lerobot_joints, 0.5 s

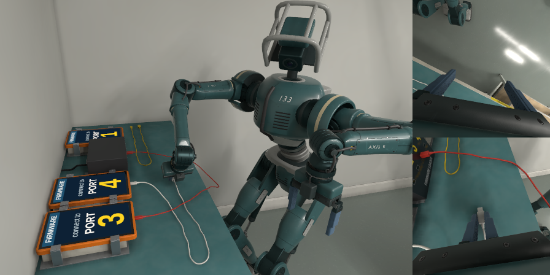R joints 96 7 -123 77 -83 100 169, 460 -153 29, -16 -62 -77, -97 24 1, 15. L joints -19 104 23 116 104 -87 31, 363 391 162, 0 0 -100, 0 100 0, 110. Torso joints 333. Base. Camera 974 749 666, -54 -73 -41, -81 58 4
{"right_j1.pos": 96.3, "right_j2.pos": 7.5, "right_j3.pos": -122.7, "right_j4.pos": 76.9, "right_j5.pos": -82.7, "right_j6.pos": 100.1, "right_j7.pos": 169.1, "right_grip.pos": 13, "left_j1.pos": -19.1, "left_j2.pos": 104.2, "left_j3.pos": 22.9, "left_j4.pos": 116.0, "left_j5.pos": 103.5, "left_j6.pos": -87.1, "left_j7.pos": 30.8, "left_grip.pos": 100, "t1.pos": 332.6, "forward.pos": 0.0, "left.pos": 0.0, "turn_left.pos": 0.0}

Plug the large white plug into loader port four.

{"right_j1.pos": 107.7, "right_j2.pos": 24.3, "right_j3.pos": -127.4, "right_j4.pos": 104.0, "right_j5.pos": -97.9, "right_j6.pos": 93.4, "right_j7.pos": 155.2, "right_grip.pos": 0, "left_j1.pos": -19.0, "left_j2.pos": 104.2, "left_j3.pos": 22.9, "left_j4.pos": 116.0, "left_j5.pos": 103.5, "left_j6.pos": -87.1, "left_j7.pos": 30.8, "left_grip.pos": 100, "t1.pos": 333.0, "forward.pos": 0.1, "left.pos": 0.0, "turn_left.pos": 0.0}
